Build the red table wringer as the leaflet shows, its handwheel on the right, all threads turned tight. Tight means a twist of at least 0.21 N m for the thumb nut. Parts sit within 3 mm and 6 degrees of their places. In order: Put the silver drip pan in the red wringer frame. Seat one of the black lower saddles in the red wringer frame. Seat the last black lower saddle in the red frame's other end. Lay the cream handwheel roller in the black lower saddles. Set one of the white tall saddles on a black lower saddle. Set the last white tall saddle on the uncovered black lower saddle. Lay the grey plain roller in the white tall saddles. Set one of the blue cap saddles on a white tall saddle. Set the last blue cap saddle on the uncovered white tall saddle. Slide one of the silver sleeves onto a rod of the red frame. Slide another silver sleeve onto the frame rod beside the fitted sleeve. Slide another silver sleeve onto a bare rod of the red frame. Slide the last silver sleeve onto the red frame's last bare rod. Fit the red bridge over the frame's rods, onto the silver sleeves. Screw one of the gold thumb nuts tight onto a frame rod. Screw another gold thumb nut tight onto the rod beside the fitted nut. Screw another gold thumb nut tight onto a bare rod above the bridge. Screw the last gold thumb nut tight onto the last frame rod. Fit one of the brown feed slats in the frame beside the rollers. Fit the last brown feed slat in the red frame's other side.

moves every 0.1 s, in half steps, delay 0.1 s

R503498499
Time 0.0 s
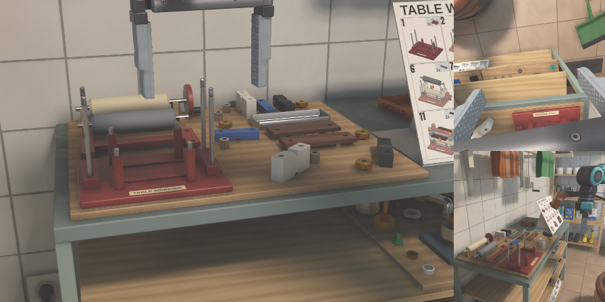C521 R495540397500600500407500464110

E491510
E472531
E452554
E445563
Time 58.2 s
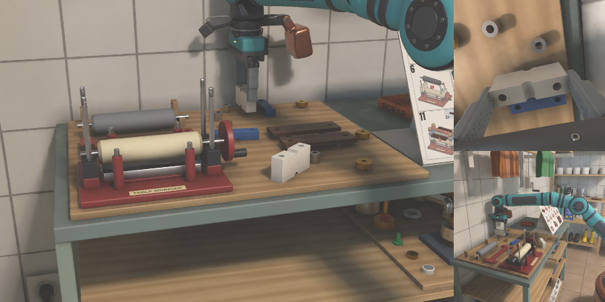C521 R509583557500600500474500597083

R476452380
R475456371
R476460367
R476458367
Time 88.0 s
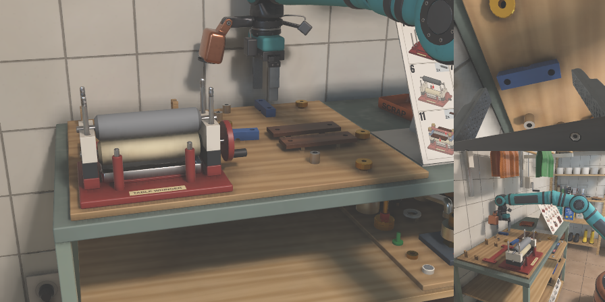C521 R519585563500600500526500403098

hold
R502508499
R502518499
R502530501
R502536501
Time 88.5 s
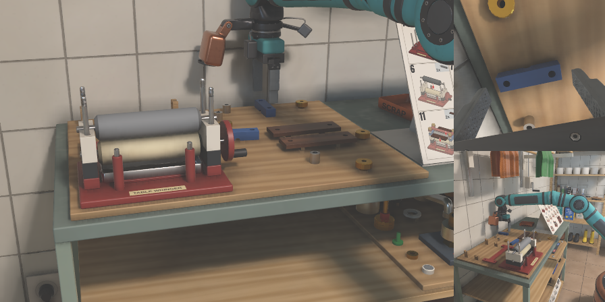C521 R519588563500600500526500403098

R502536499
R501530498
R501518498
R501510498
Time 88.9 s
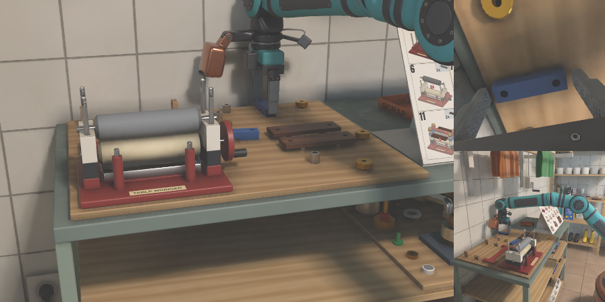C521 R519593563500600500526500403098

hold
hold
hold
R502498499502500501481
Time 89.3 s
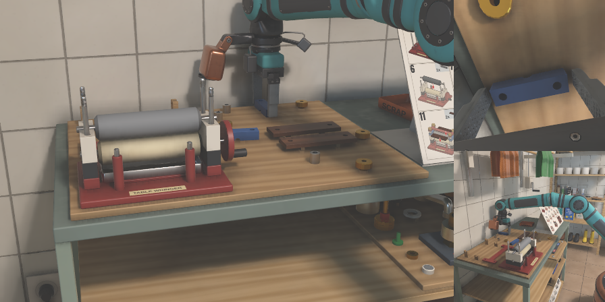C521 R519594563500600500526500403098

hold
hold
hold
R501484498
R501460498500500500494
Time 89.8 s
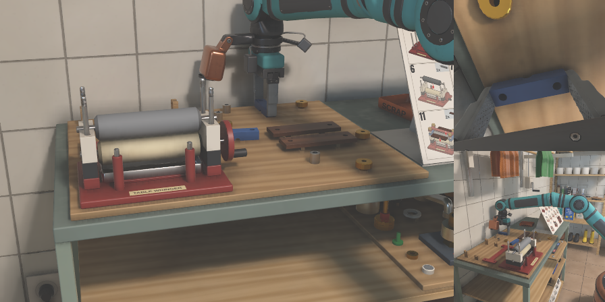C521 R520594563500600500526500403083

R496434484
R490414460
R480414428
R471422401
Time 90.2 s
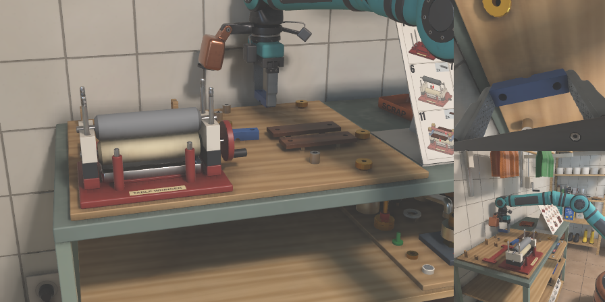C521 R519585560500600500526500403083

R463438382
R461448374
R460452369
R461454367
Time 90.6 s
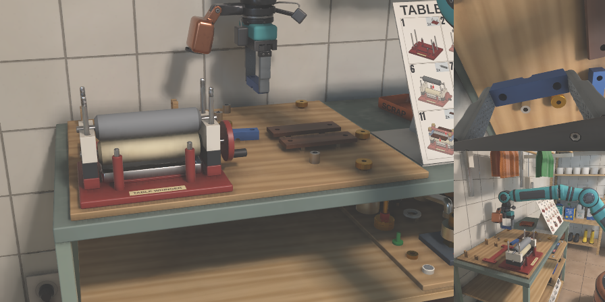C521 R513575542500600501526501403083

R461452367
R461450369
R460448371
R462444372
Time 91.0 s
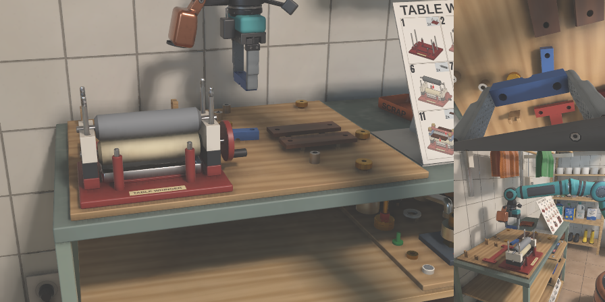C521 R506568521500600501526501403083

R463438374
R465432377
R464428379
R464430379
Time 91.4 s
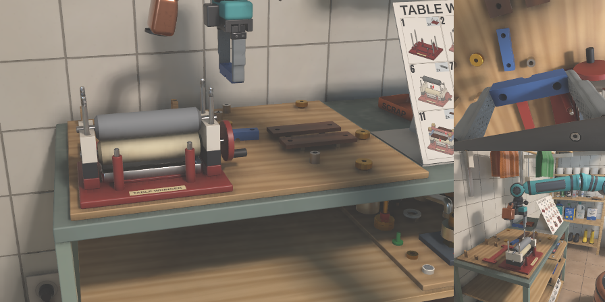C521 R500558501500600501526501403083

R463440376
R464456372
R469484392
R480514428
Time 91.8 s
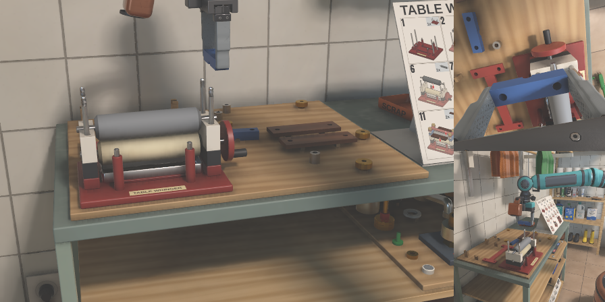C521 R493550481500600501526501403083

R492530467
R499526489
hold
hold
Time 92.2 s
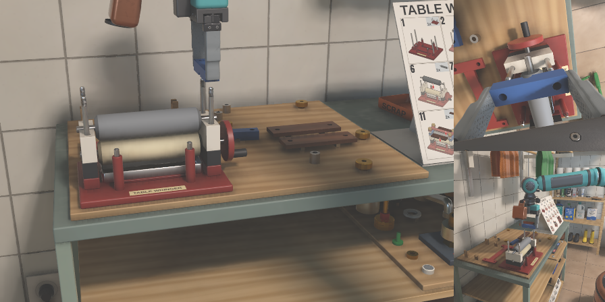C521 R491554475500600500526500403083

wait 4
R504498499
hold
hold
R504496501
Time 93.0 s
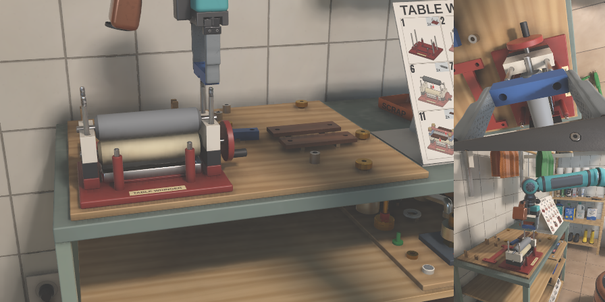C521 R491554475500600500526500403083

hold
hold
hold
R502498499
R502502499
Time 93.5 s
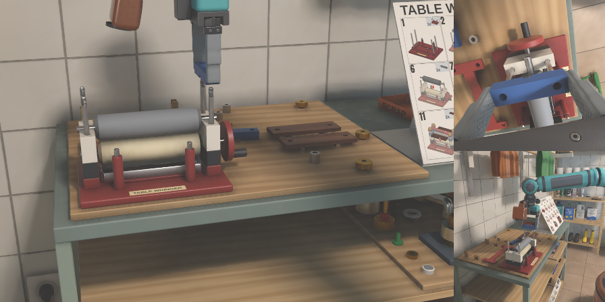C521 R492554475500600500526500403083

R502506499498498499500
R502508499
R502510499
R502510499500500500500
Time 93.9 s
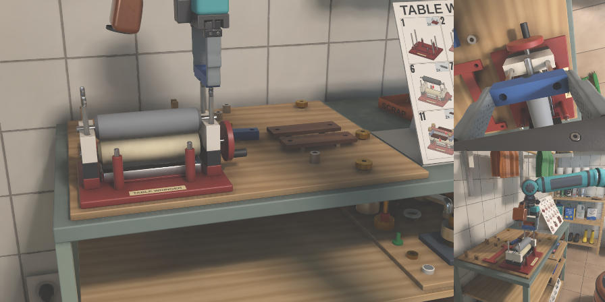C521 R492556475500600499527499404083

R502510499
hold
hold
hold
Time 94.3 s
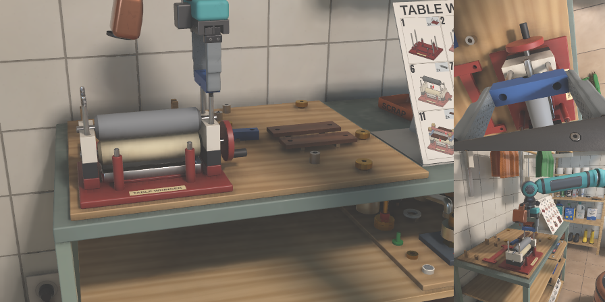C521 R492557475500600499526499404083

hold
R502510499
R502524499
R502538499
R502544499
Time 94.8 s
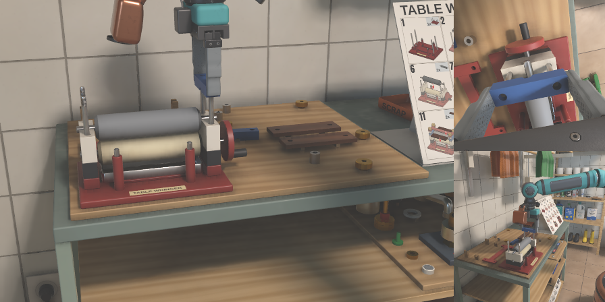C521 R492561475500600499526499404083

R502546499
R502546499
R502536499
R502522501
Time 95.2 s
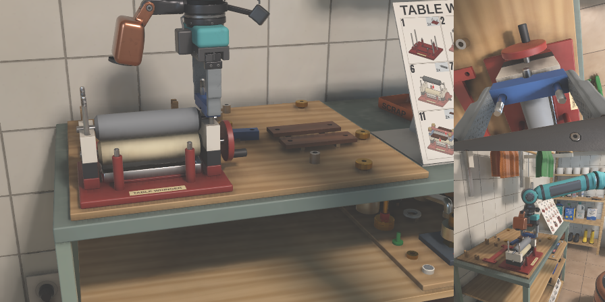C521 R491568475500600499526499404083

R502510499
hold
hold
hold
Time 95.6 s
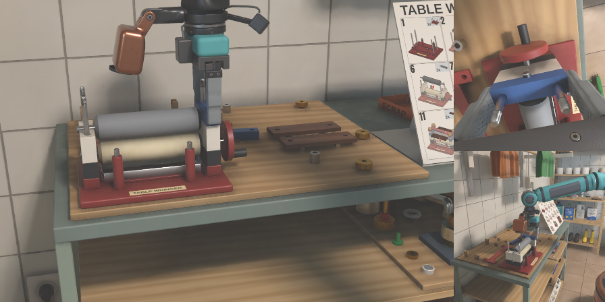C521 R491570475500600499526499404083

R502498501500500500510
R502498501500500500507
hold
R502496499
R502492499
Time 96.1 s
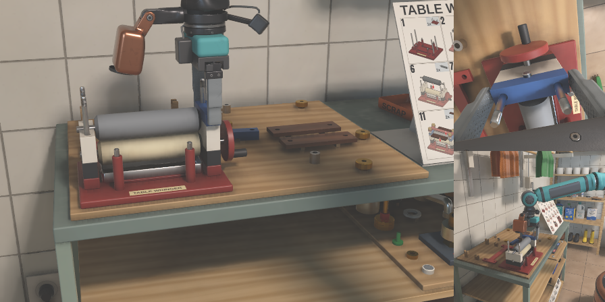C521 R491570475500600499526499404090

R502470499
R502442499
R503404503500506500500
R506382510500514500500
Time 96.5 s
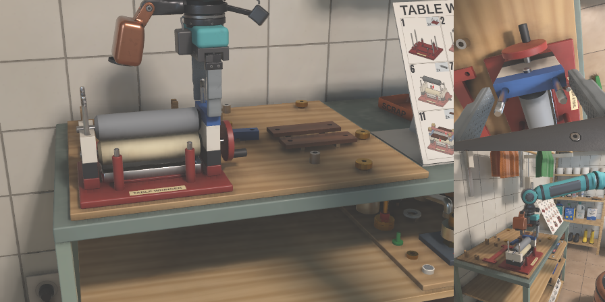C521 R491563475500600499526499403090

R509384521500528500500
R513404532500538500504
R514436540500546500500
R516464543500550500500
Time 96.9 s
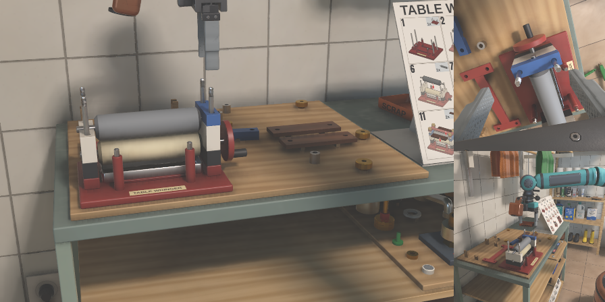C521 R493547480500600499508499400094

R517486543500552500500
R516500544502552500500
R515510545502552500500
R514516544502552500500
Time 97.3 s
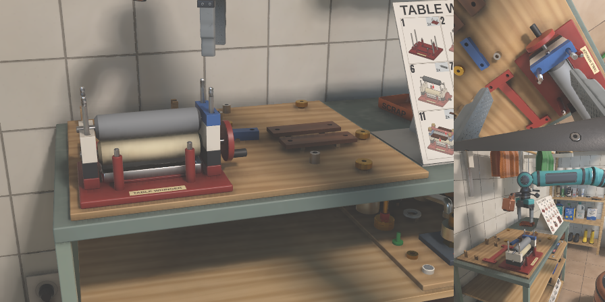C521 R495546487500600499479499402094

R516522544500552500500
R517528543500552500500
R516532543500550500500
R516536543500550500500
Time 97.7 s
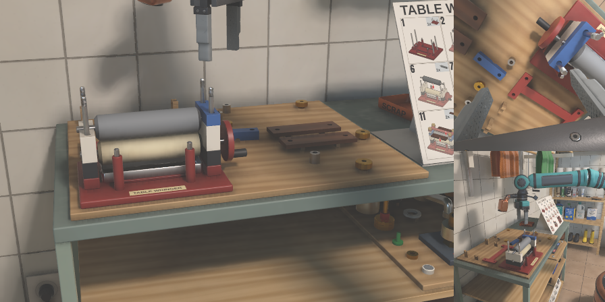C521 R497551494500600499452499413094

R515540544500550500500
R515544545503552501500
R515546544503552500500
R516548542503552500500
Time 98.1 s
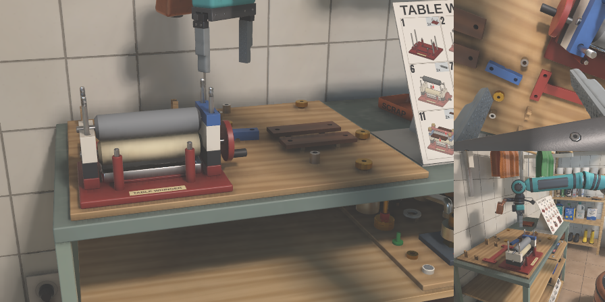C521 R499558501500600500429500430094

R516552544500550500500
R515556544500550500500
R515560543500550500500
R516564543502552501500
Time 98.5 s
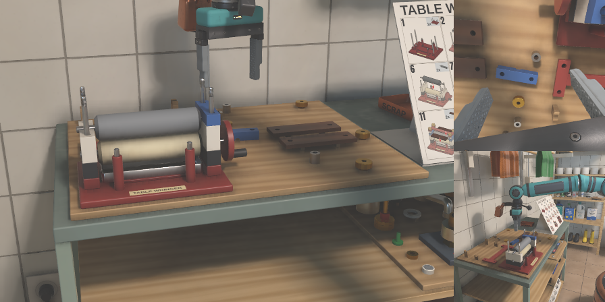C521 R501567509500600500412500453094

R516568542502552501500
R516576544500550500500
R513574534500540500500
R510566525500528500500
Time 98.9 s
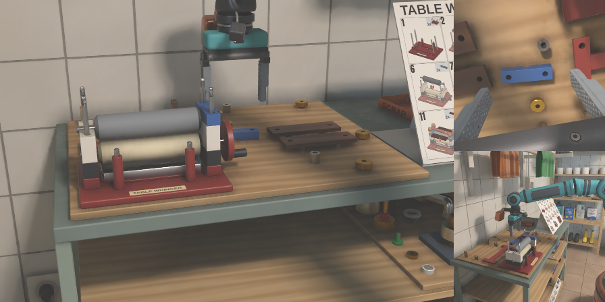C521 R503579515500600500402500479094

R505542513502516500500
R503522507
hold
hold
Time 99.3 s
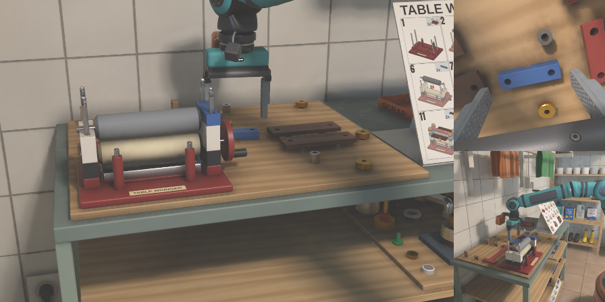C521 R504585517500600500401500486094

R502496498500500500500
R502496498
R502502498
R502512498
R502524500
R502534500
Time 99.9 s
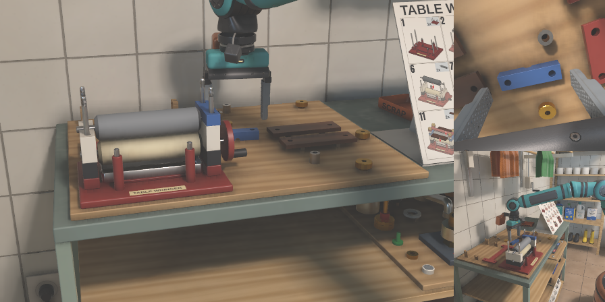C521 R504586517500600500401500486094

R502536500
R502534498
R502524498
R502516498
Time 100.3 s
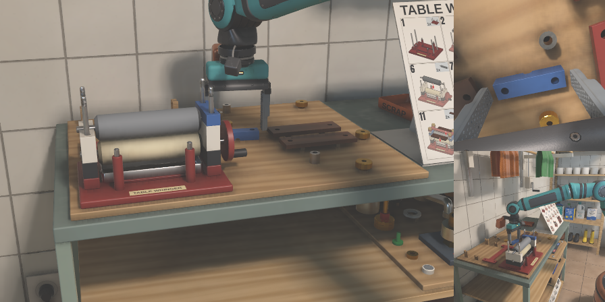C521 R504592517500600500401500486094

hold
hold
hold
R502498500500500500485
